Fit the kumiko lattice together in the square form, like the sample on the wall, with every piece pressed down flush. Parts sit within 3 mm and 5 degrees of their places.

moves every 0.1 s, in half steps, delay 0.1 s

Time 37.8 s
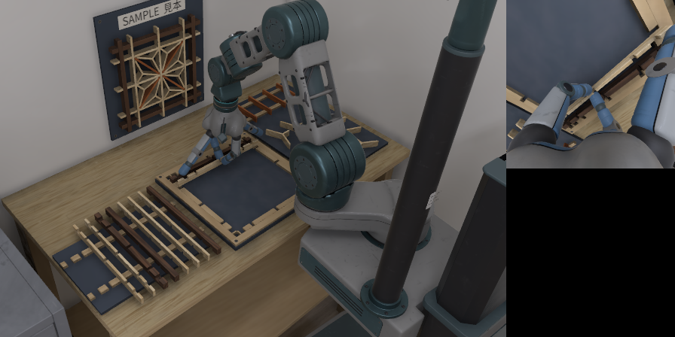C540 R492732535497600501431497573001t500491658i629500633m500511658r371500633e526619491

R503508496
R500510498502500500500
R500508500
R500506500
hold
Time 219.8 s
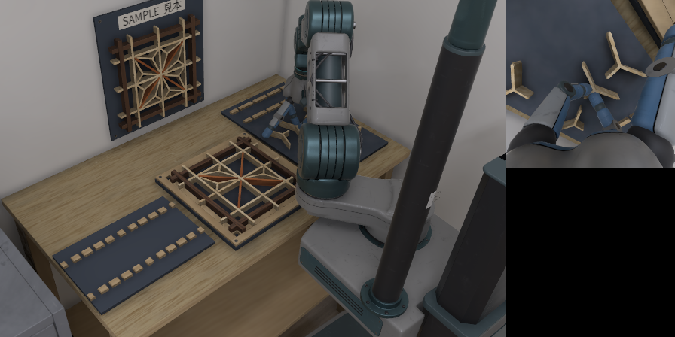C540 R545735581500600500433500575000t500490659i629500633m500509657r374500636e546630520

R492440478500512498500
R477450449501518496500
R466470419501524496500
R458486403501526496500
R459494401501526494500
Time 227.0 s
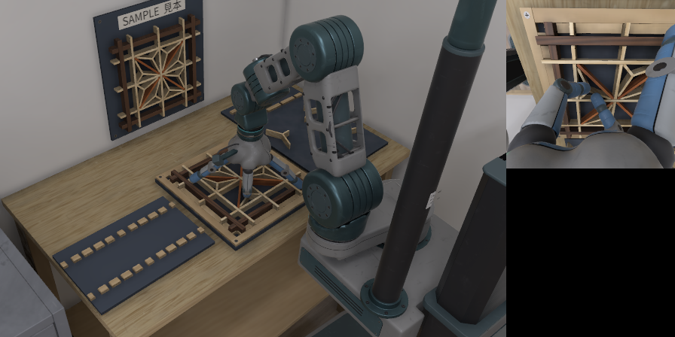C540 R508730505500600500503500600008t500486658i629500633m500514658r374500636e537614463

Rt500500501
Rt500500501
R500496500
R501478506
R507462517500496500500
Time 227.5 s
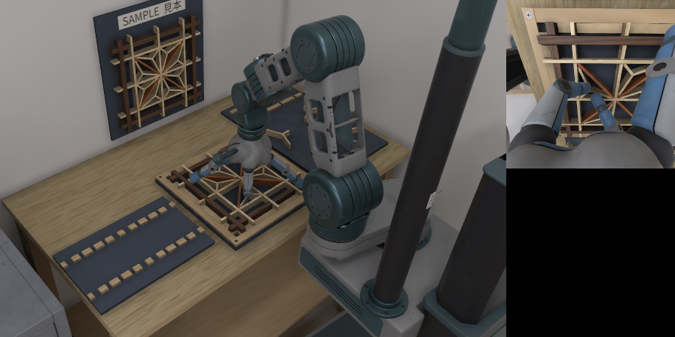C540 R508730505500600500503500600008t500486658i629500633m500514658r374500636e537614462

R520466548500486500500
R530480581500474500500
R537492600500466498500
R539496602500464498500
R539500600500464500500
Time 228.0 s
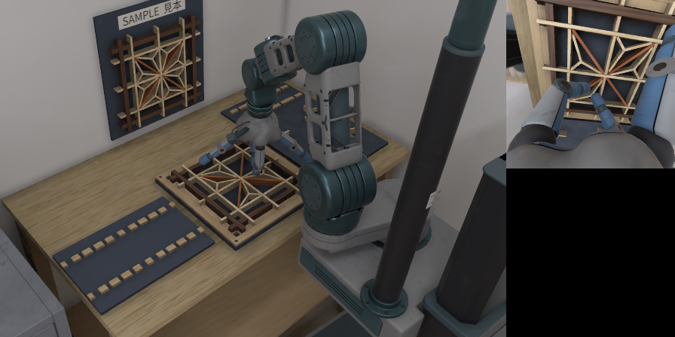C540 R514723520500600500486500599008t500486658i629500633m500514658r374500636e539613468

R541500603500464500500
R540500605500464500500e501522573
R539500602502464500500
R539500600502464500500
R539502602502464498500
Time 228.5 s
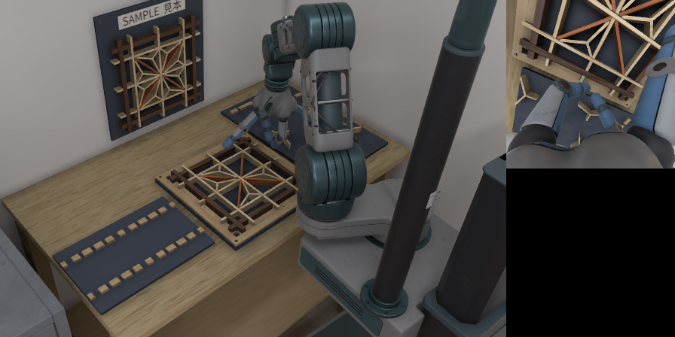C540 R525723547500600500454500589008t500486658i629500633m500514658r374500636e539618488

R539508600502466498500
R535514589502468500500
R522526559502478500500
R509536528502490500500
R501524506
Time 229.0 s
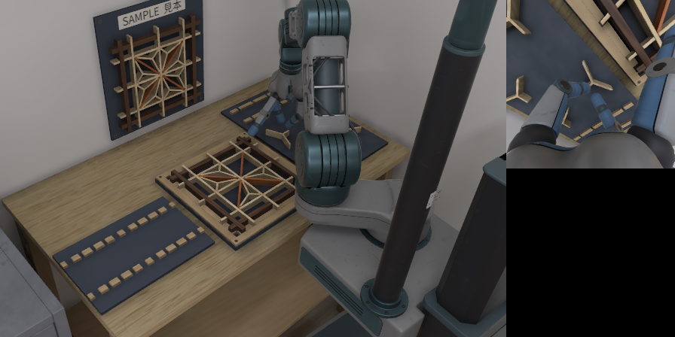C540 R534726570500600500430500572008t500486658i629500633m500514658r374500636e541624508

R500508500
hold
R500500498500500500500
hold
R500502500
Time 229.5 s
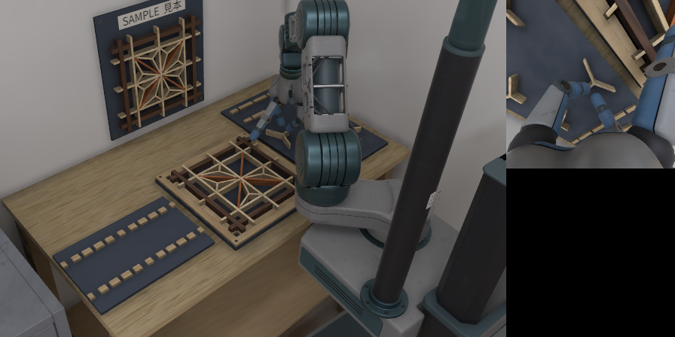C540 R534729571500600501429500571008t500486658i629500633m500514658r374500636e541625510

R500506500
R500510500
R500512500
R500512500498500500500
R500512500
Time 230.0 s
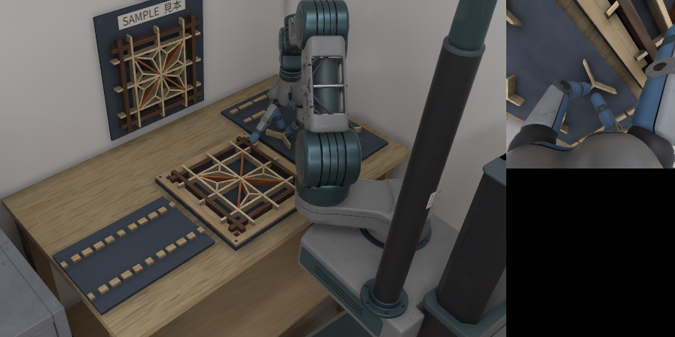C540 R534732571500600500429500571008t500486658i629500633m500514658r374500636e541626511

R500512502
R502510500
R502510500
R500510500
R500510500
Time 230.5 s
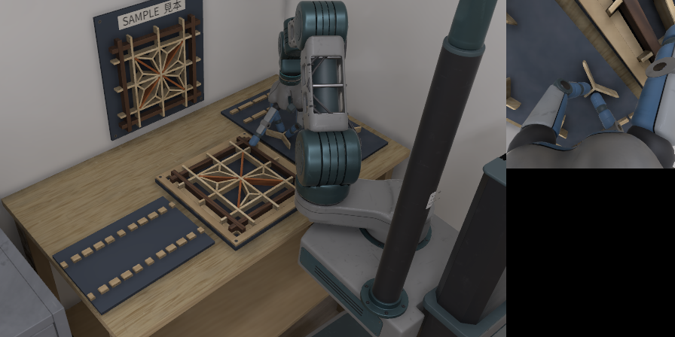C540 R534735571500600500429501571008t500486658i629500633m500514658r374500636e541627513

hold
hold
hold
Rt500504500m500494499
hold
hold
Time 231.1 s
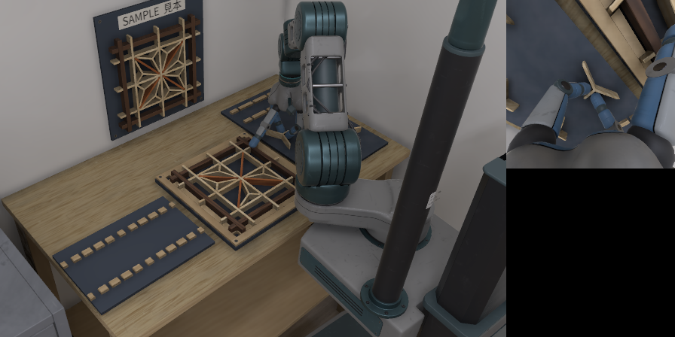C540 R534736571500600500429501571005t500488658i629500633m500512657r374500636e541628513

Rm500496499
Rt500504499m500494497
Rt500505498m500492496
Rt500506497m500490494
Rt500506496m500489494
Rt500506495m500488493
hold
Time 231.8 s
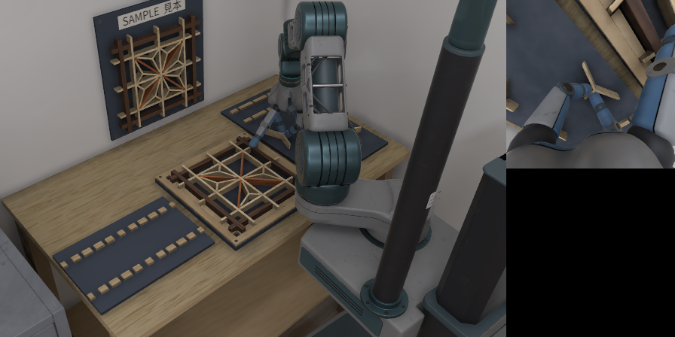C540 R534736571500600500429501571000t500490658i629500633m500509657r374500636e541628513

hold
hold
R500488500
R500472500500502500500
R497454495502508498500
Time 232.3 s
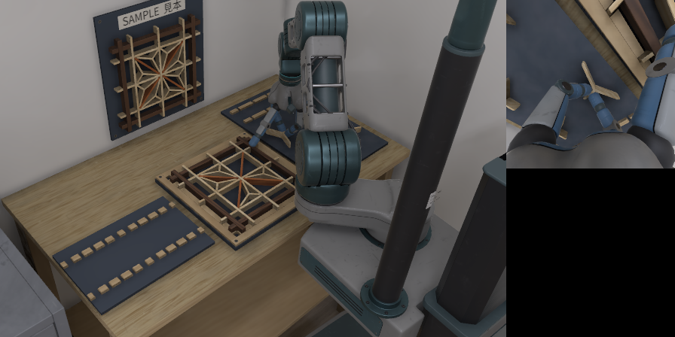C540 R534734571500600500429500571000t500489657i629500633m500508656r374500636e541628513

R493444484502518498500
R477450457501532496500
R461466432501544494500e478484427
R452482416501548492500e475484424
R449492410500548490500e473488432
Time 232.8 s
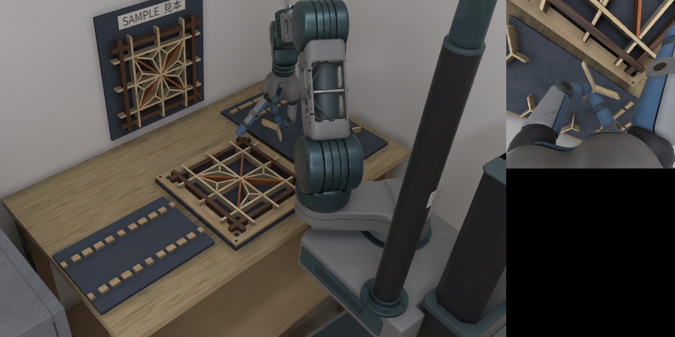C540 R528723561504600501451501587000t500489657i629500633m500508656r374500636e538622500

R451500412498550489500
R451502412499550492500
R452504414499548494500
R457508423497542493500
R471520448497528495500
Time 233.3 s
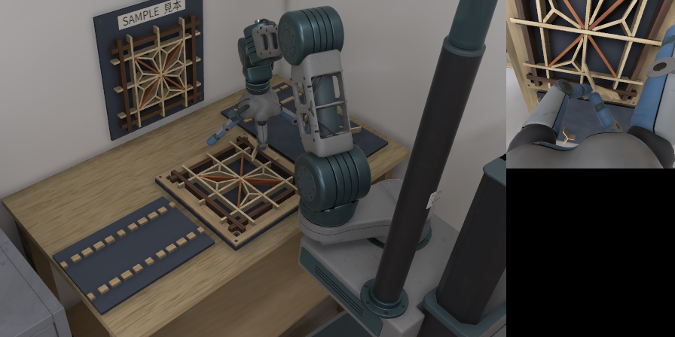C540 R516723537511599498494503600000t500489657i629500633m500508656r374500636e532619484

R485528471498514498500
R495520491
hold
R500500500
hold
hold
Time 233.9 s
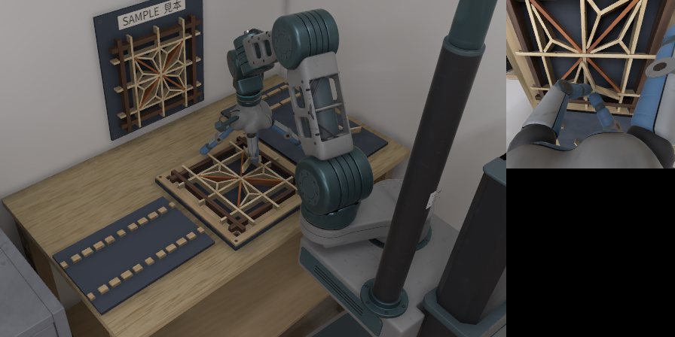C540 R513727532512599495503504600000t500489657i629500633m500508656r374500636e530620482

R500502500
R502504500
R502506500
R502508500
R502508500
R502510500
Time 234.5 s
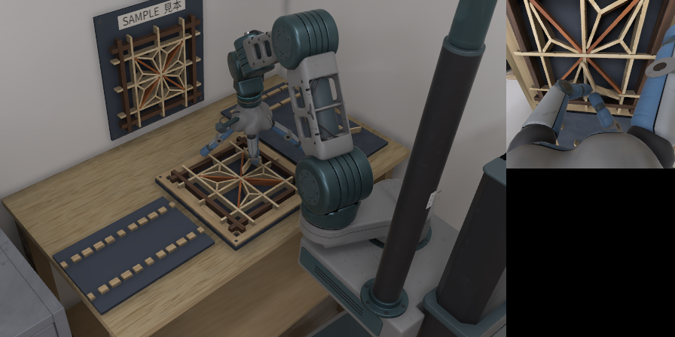C540 R513728532512599495503504600000t500489657i629500633m500508656r374500636e530620483

R500508502
R499504508500498500500
R498500512500494500500
R498500512
R497504506
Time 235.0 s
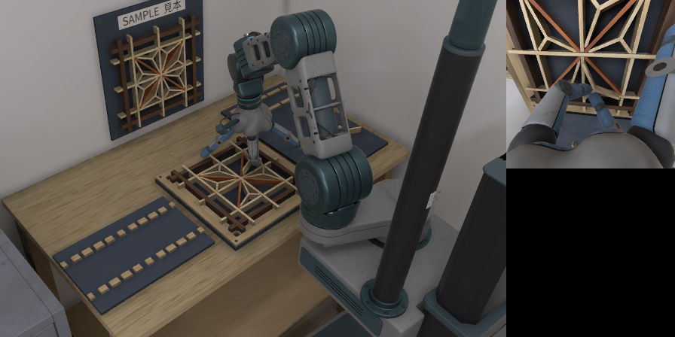C540 R513730533513599495501504600000t500489657i629500633m500508656r374500636e529621485

R498506500
R499506496502502500500
R499504494502506500500
R501502496503504507500
R505504497504502513500
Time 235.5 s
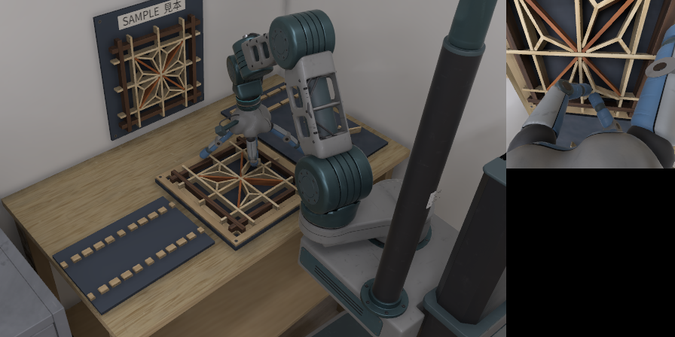C540 R512731533512599496503504600000t500489657i629500633m500508656r374500636e529622485

R506504499506500513500
R506504499504500511500
R502502498503500509500
hold
hold
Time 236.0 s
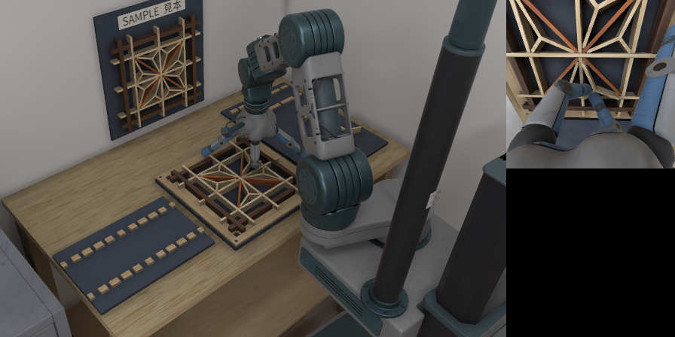C540 R513732533503600500503500600000t500489657i629500633m500508656r374500636e533620483

hold
hold
hold
hold
Rt500496500m500506500
Rt500494500
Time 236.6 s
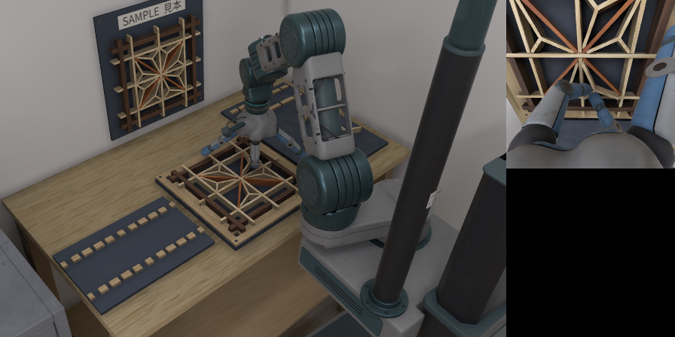C540 R513732533502600500503500600000t500489657i629500633m500508656r374500636e533620483

Rt500493500m500506500
Rt500497500m500505501
Rt500500501m500501501
Rt500504501m500499500
Rt500506502m500497500
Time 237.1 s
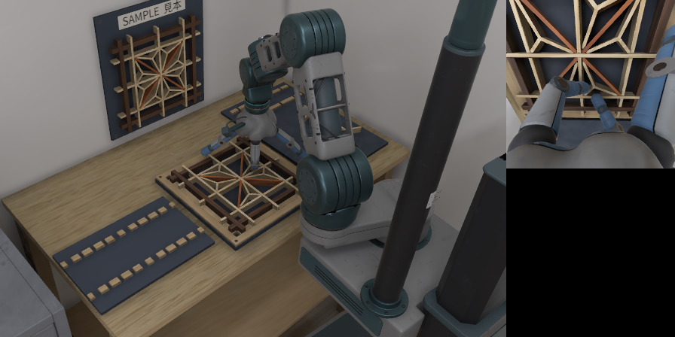C540 R513732533502600500503500600011t500484656i629500633m500515656r374500636e533620483

Rt500507501m500495500
Rt500502500m500496500
Rt500498499
Rt500496499m500502500
hold
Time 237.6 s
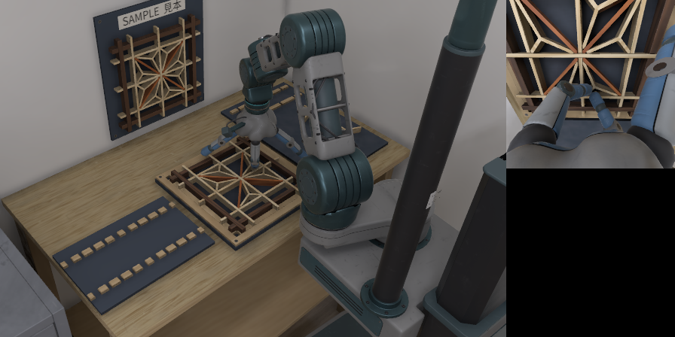C540 R513732533502600500503500600001t500490658i629500633m500510657r374500636e533620483

Rm500503501
R498498502m500502501
R492494501
R486492500500500502500
R482496501m500501500
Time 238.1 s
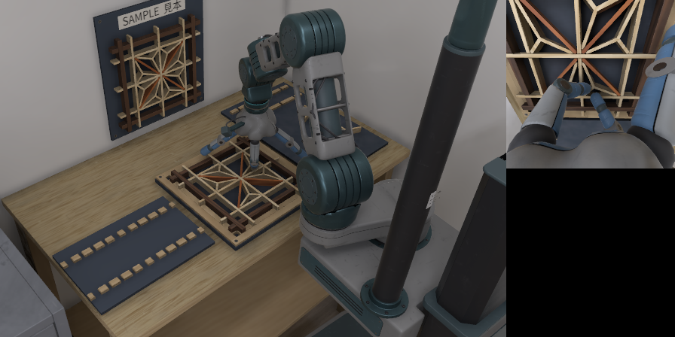C540 R512731533502600500503500600007t500487657i629500633m500513657r374500636e533620483

R484502501502500502500
R492508501
R498508500
hold
R500500500t500499501
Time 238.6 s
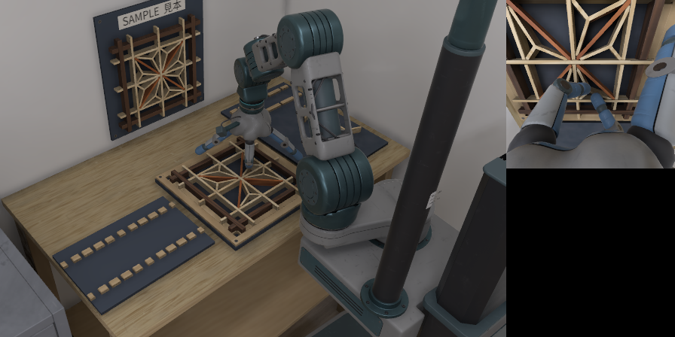C540 R509732533501600500503500600007t500487657i629500633m500513657r374500636e532620483

R500492500m500501501
R500490500t500498502
Rt500500501
Rt500500499
Rt500501499
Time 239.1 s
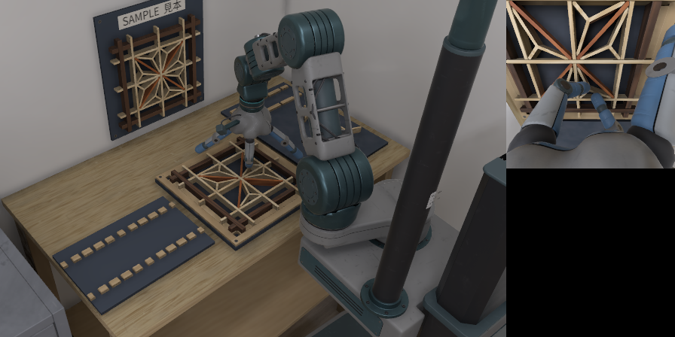C540 R509730533501600500503500600010t500485659i629500633m500514658r374500636e532619482

hold
R502496500
R506478503500498500500
R513462508500492500500
R532466524500472500500
R552480538500452500500
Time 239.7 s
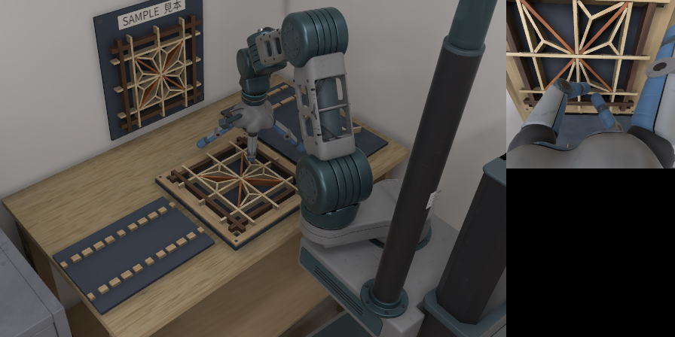C540 R511725534501600501498499600009t500486658i629500633m500514658r374500636e534618480

R561490543498442500500
R561496543498438500500
R561498543500438500500e518508526
R561500543500438500500
R562500541500436500500
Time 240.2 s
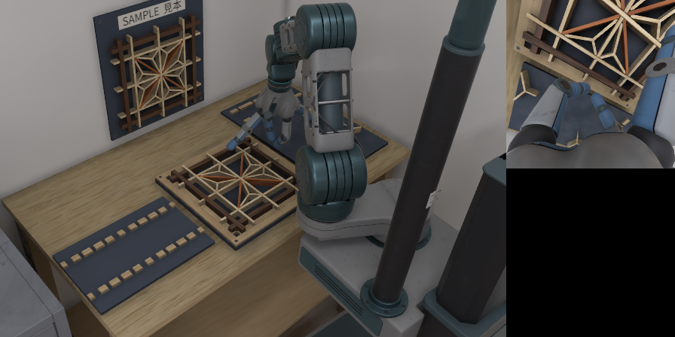C540 R527723545500600500447500585009t500486658i629500633m500514658r374500636e539617486

R561500545500436498500
R561500543500438498500
R562500541500438500500
R561500543500438500500
R561500543500438500500
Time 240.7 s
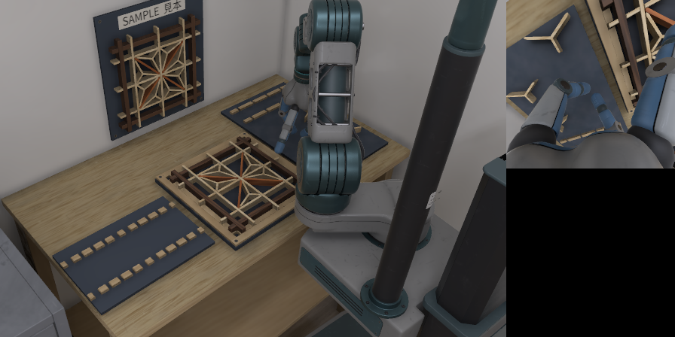C540 R544723557500600500409500541009t500486658i629500633m500514658r374500636e544619495

R560500541502436500500
R559500543502436500500
R561500543500438498500
R561500543500438498500
R561502543500438500500e524518537
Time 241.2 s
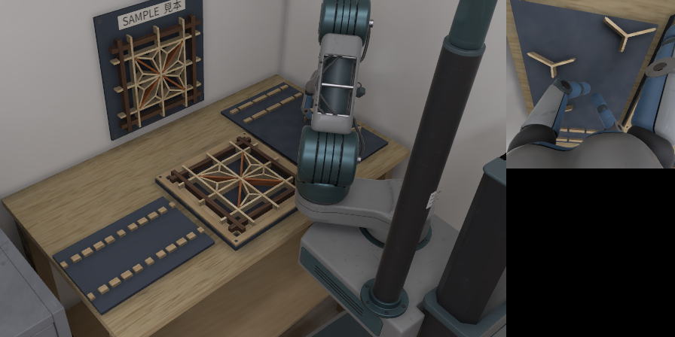C540 R560723568500600500401500484009t500486658i629500633m500514658r374500636e551621505

R561502543502438500500e526520537
R560508541502440498500e526520539
R554514538500444498500e524520539
R536526525500460500500
R518534511502478500500
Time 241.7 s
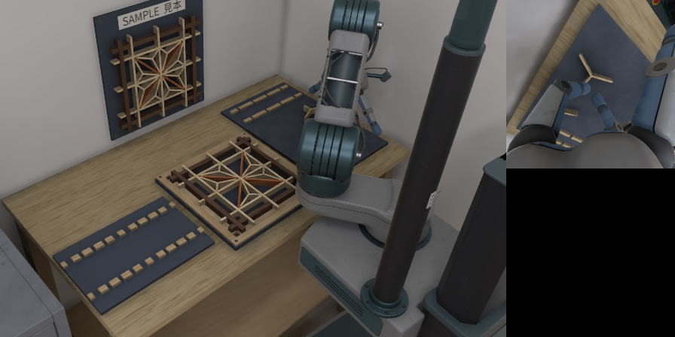C540 R575725578500600499423500436009t500486658i629500633m500514658r374500636e558626516

R504524501
R500508500
hold
hold
R500502500
R500508498
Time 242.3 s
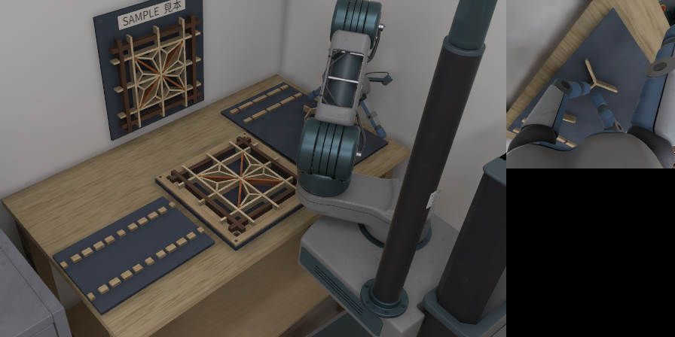C540 R576729579500600500427500431009t500486658i629500633m500514658r374500636e560628519

R501510496
R501510496
R498510498
R498512500
R500512500
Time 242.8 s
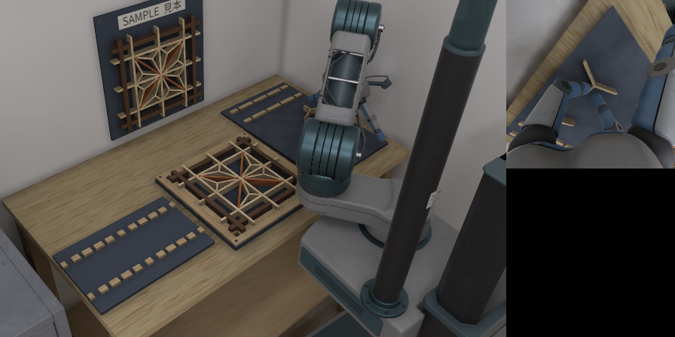C540 R576732578500600500427500431009t500486658i629500633m500514658r374500636e560629519

R500512500
R500512500
R500510500
R500508500
hold
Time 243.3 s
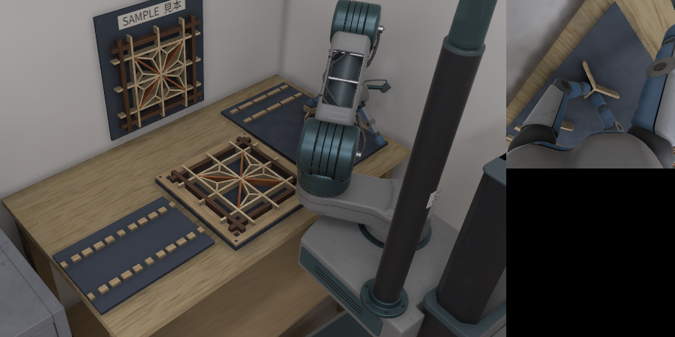C540 R576735579500600500427500431009t500486658i629500633m500514658r374500636e560630520

R500502500
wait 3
Rt500504500m500493498
hold
hold
Rt500502500m500496499
